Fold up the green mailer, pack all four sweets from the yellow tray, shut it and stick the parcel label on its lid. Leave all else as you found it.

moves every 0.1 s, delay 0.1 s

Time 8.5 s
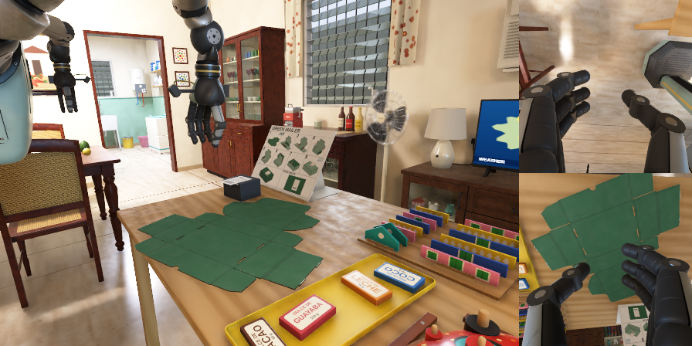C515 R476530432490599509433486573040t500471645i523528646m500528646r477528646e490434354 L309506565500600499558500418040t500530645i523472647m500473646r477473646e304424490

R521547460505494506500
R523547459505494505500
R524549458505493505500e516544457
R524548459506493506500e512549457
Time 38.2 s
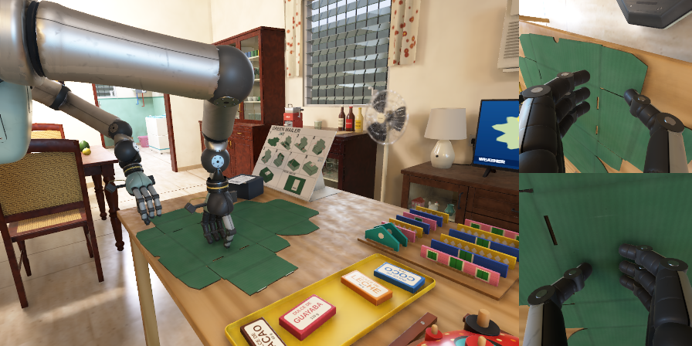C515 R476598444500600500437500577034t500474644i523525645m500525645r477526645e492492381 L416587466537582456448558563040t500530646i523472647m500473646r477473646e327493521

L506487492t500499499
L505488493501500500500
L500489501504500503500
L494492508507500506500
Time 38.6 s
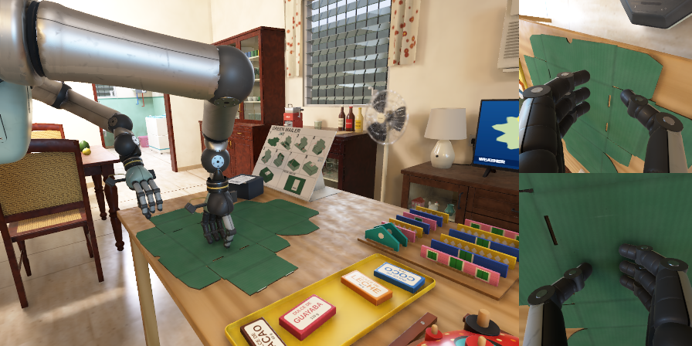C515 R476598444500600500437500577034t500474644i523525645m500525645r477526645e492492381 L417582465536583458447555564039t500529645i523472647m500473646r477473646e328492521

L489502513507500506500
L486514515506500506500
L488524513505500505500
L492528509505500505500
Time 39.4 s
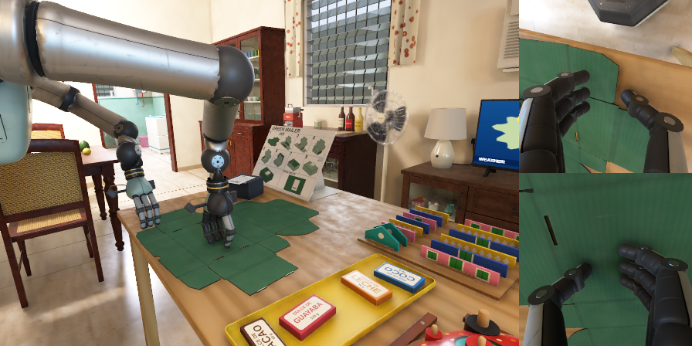C515 R476598444500600500437500577034t500474644i523525645m500525645r477526645e492492381 L412596471523593472441536572038t500528645i523472647m500473646r477473646e337496522

L513503483511500510500t500502500
L515500482515500513500
L516496482517500514500t500502500
L516492481516500513500t500499500e589494481
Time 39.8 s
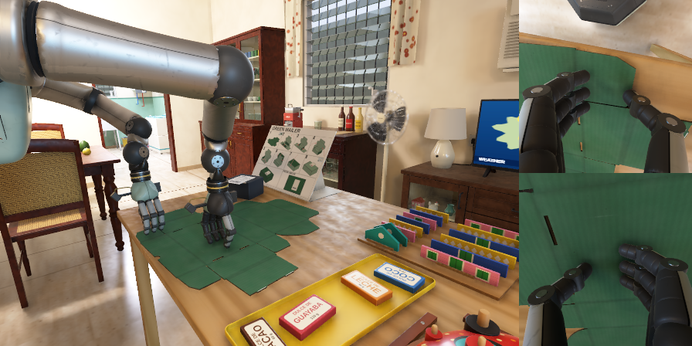C515 R476598444500600500437500577034t500473644i523525645m500525645r477525645e492492381 L417596465506600492437509577046t500536646i523472647m500473646r477473646e366499520

L517488482512499509500t500493499e575483479
L517486483507500505500t500491499e555479481
L513486484500500500500e525482492
L511487485492500493500t500498500e493489505
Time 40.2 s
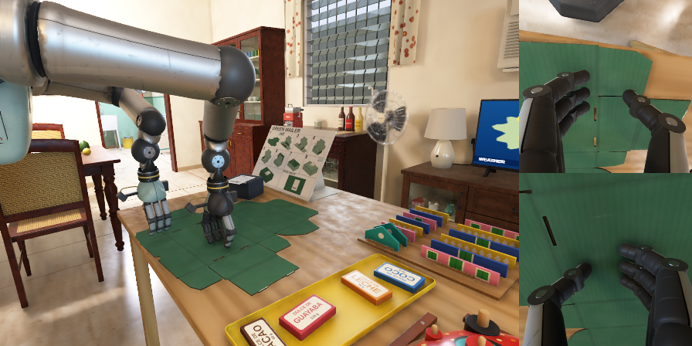C515 R476598444500600500437500577035t500473644i523526645m500526645r477526645e492492381 L423591458498600503436497577040t500530645i523472647m500473646r477473646e389492513

L510488486485500488500e461502518
L511489486480500484500e440512522
L511492486478500481500e432515518
L511495487478500480500
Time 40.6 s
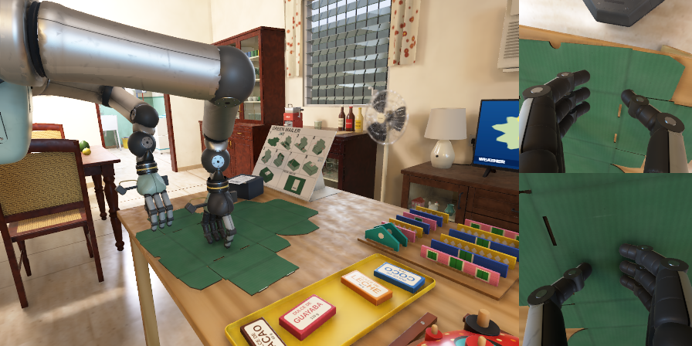C515 R476598444500600500437500577035t500473644i523526645m500526645r477526645e492492381 L428587451519595476439530573039t500529645i523472647m500473646r477473646e368495520

L512501487480500482500
L510508488483501485500
L509512491487500488500
L507513493491500491500
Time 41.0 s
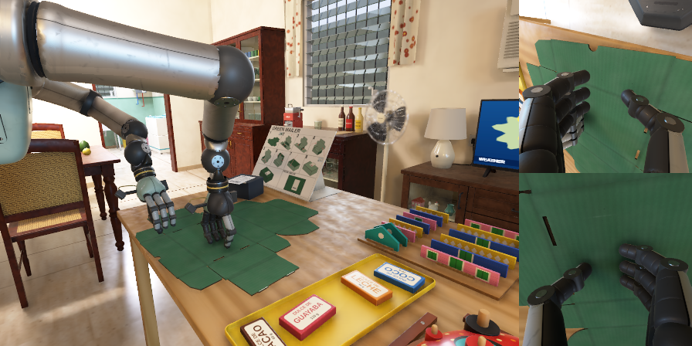C515 R476598444500600500437500577035t500473644i523525645m500526645r477526645e492492381 L433589446538580454449560562039t500529645i523472647m500473646r477473646e351502521

L505511494495500495500
L503508496
hold
L500500500
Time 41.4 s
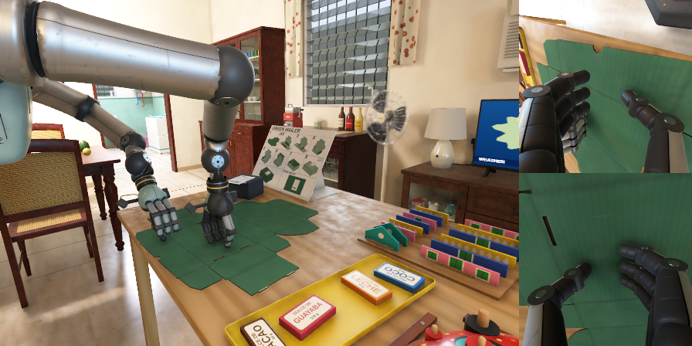C515 R476598444500600500437500577035t500473644i523525645m500526645r477526645e492492381 L435592444542576450451565559039t500529645i523472647m500473646r477473646e350505520

L501487504
L504474509
L510467521501500502500
L515468530502500503500
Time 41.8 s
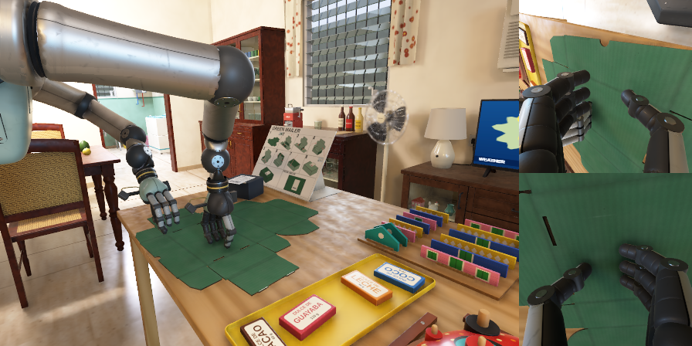C515 R476598444500600500437500577035t500473644i523525645m500526645r477526645e492492381 L437583449541577451451564559039t500529645i523472647m500473646r477473646e348500522

L512479522502500502500e506482504
hold
hold
hold
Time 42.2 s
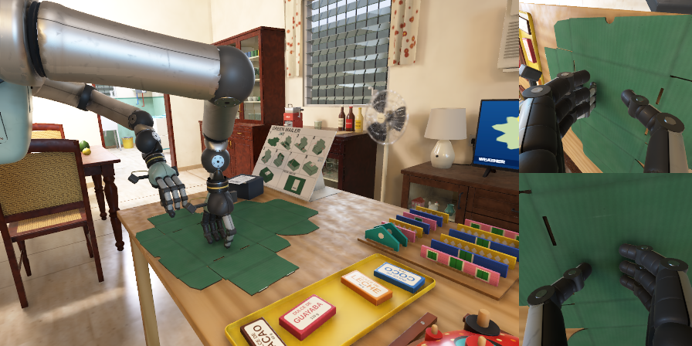C515 R476598444500600500437500577035t500473644i523525645m500526645r477526645e492492381 L440578455540578452450562560039t500529645i523472647m500473646r477473646e349495523

L493498522501500501500
L487496546502500502500
L484495556502500502500
L483497554502500502500
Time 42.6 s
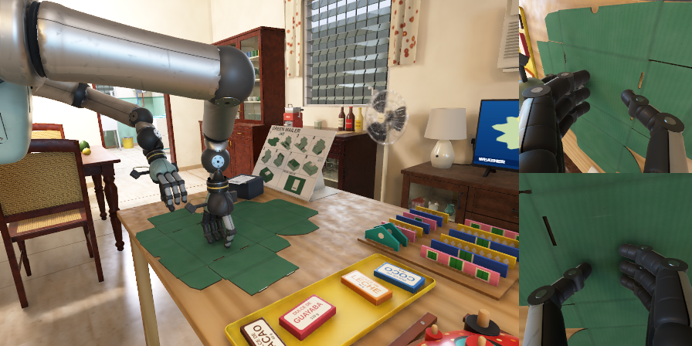C515 R476598444500600500437500577035t500473644i523525645m500526645r477526645e492492381 L435577471538580454449560562039t500529645i523472647m500473646r477473646e341491523

L480502551
L477507549502499501500
L473512546e480493497
L471514545
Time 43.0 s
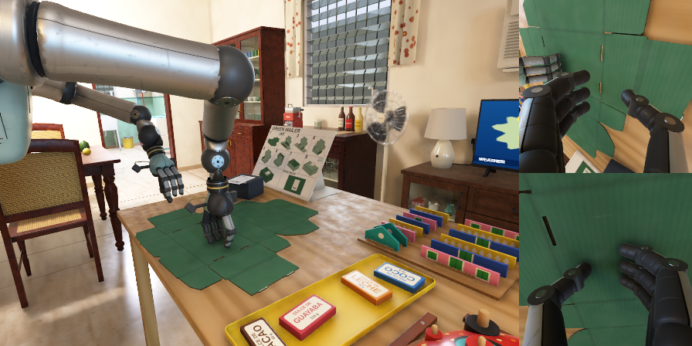C515 R476598444500600500437500577035t500473644i523525645m500525645r477526645e492492381 L425580493538582456447558562039t500529645i523472647m500473646r477473646e330488522

L474514538500499500500
L479516530
L488519518
L496522506
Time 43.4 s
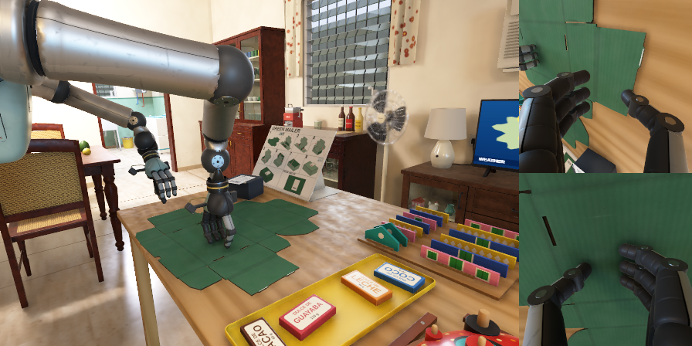C515 R476598444500600500437500577035t500473644i523525645m500525645r477526645e492492381 L417587507538581456447558562039t500529645i523472647m500473646r477473646e327488521

L500520499
L502515498
L503510497
L503507495
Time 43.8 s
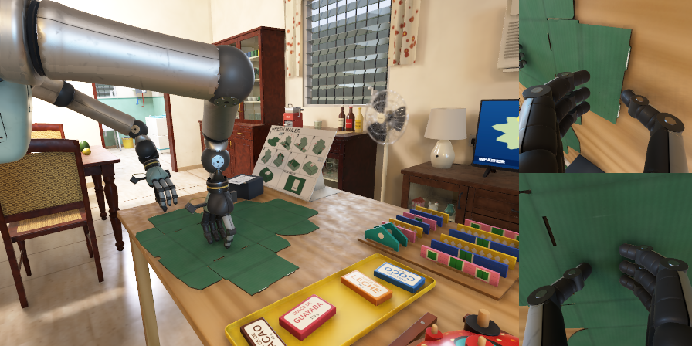C515 R476598444500600500437500577035t500473644i523525645m500525645r477526645e492492381 L417594506538581456447558562039t500529645i523472647m500473646r477473646e330492522

L505503494
L506502492
L507501491t500503501
L507501491
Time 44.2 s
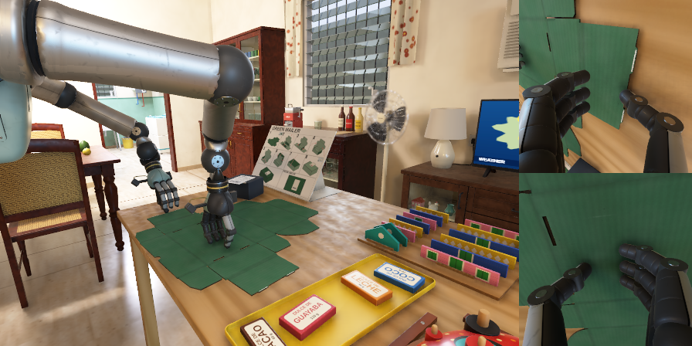C515 R476598444500600500437500577035t500473644i523525645m500525645r477526645e492492381 L419595505538582457446557562038t500528644i523472647m500473646r477473646e331492522

L506501491t500503501
L505502492
hold
hold
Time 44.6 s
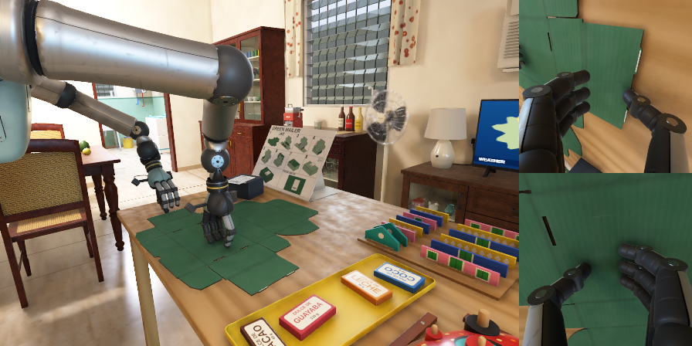C515 R476598444501600500437500577035t500473644i523525645m500525645r477525645e492492381 L419594504537583458446556562041t500532644i523472647m500473646r477473646e331492522

L503503495t500499501
L502503496t500498501
L502501496
L503498495
L503495495t500498501
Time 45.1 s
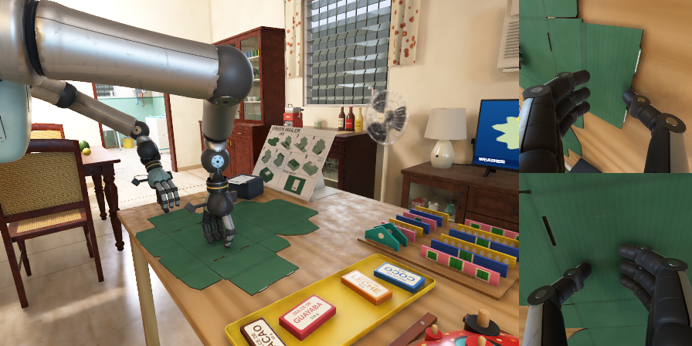C515 R476598444500600500437500577035t500473644i523525645m500525645r477525645e492492381 L419594504537582457446557562041t500531645i523472647m500473646r477473646e331492522

L503492495t500497501
L503489495t500495500
L504487495t500493499
L505485493t500491499
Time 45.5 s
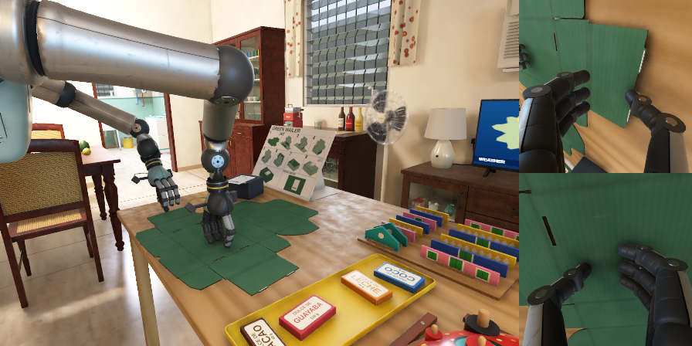C515 R476598444500600500437500577035t500473644i523525645m500525645r477525645e492492381 L420591503538582457446557562045t500535646i523472647m500473646r477473646e330491522

L506484492t500490498
L508484490t500489498
L509486489t500488498e504495502
L510487487t500487497
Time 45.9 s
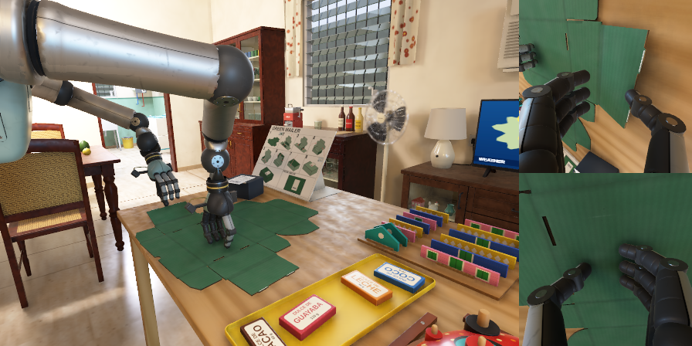C515 R476598444501600500437500577035t500473644i523525645m500525645r477525645e492492381 L421585502537583458446556562045t500535646i523472647m500473646r477473646e329488522

L511489486t500486497
L509492489t500493498
L506493493t500502500
L503495496t500506501
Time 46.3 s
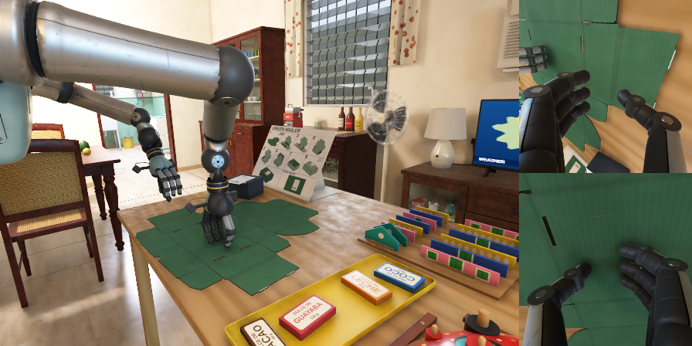C515 R476598444500600500437500577035t500473644i523526645m500526645r477526645e492492381 L425581497538582457447557562033t500524644i523472647m500473646r477473646e330488522

L501496499
L496490505
L491484509
L493487506
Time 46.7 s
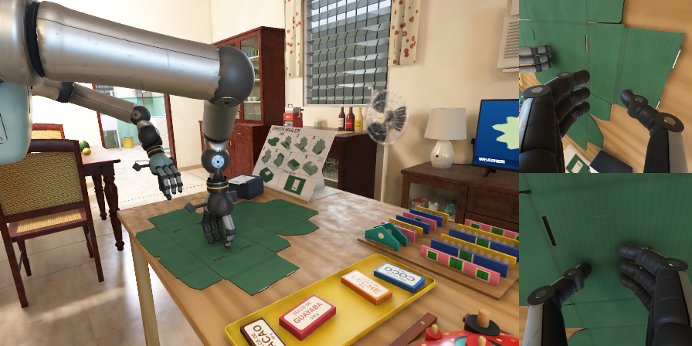C515 R476598444500600500437500577035t500473644i523526645m500526645r477526645e492492381 L424577499538582457447558562038t500529645i523472647m500473646r477473646e328486522

hold
hold
hold
hold
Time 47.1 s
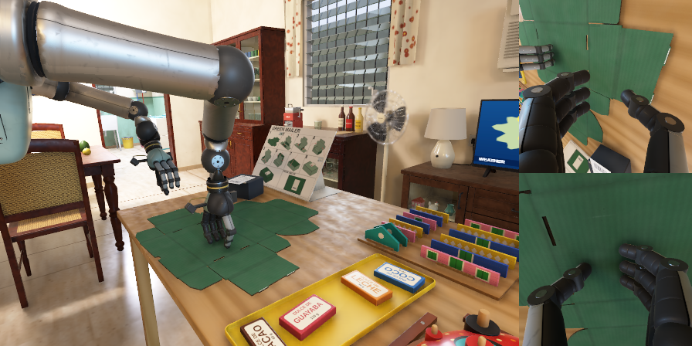C515 R476598444500600500437500577035t500473644i523526645m500526645r477526645e492492381 L423575500538582456447558562039t500529645i523472647m500473646r477473646e327486522

L518497511
L537495522
L545496526
L543499522e546501504
